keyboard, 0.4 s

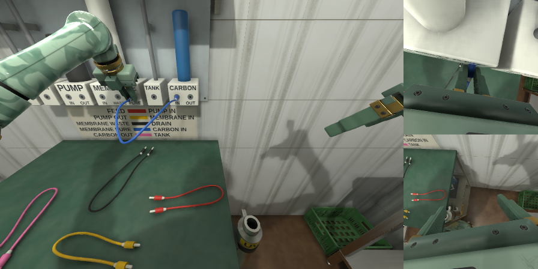R 307 132 238, -20 83 52, 94 1 34, 110. L -265 162 499, 0 89 46, 100 1 -1, 14. Base. Head 0 33. Camera 454, 0 55 84, 100 0 0

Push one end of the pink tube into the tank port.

L> w1 z15
